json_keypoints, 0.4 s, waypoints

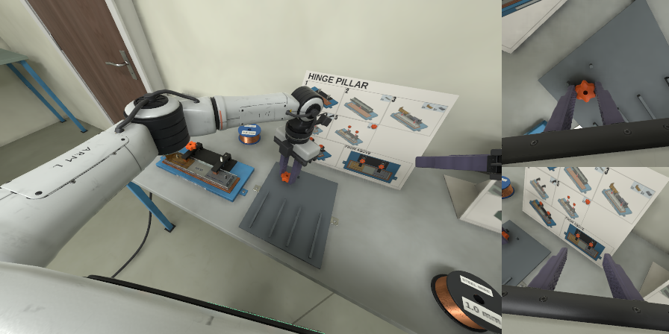R 486 -346 1064, 69 17 -71, 25 -97 1, 68. L 524 -34 889, 1 -1 -100, -71 -71 0, 37. Base. Head 12 48. Camera 147 16 1333, 66 13 -74, 20 -98 0
{"right": {"points": [403.2, -367.1, 1148.8, 474.5, -303.7, 1063.9, 496.6, -388.5, 1064.3]}, "left": {"points": [523.5, -33.7, 1009.1, 504.3, -54.5, 889.0, 544.4, -14.3, 889.1]}, "base": [0.0, 0.0, 0.000], "head": [0.201, 0.838]}

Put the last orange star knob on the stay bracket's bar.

{"left": {"points": [523.5, -33.7, 1047.0, 517.2, -41.7, 927.0, 531.5, -27.2, 927.0]}, "head": [0.199, 0.838]}
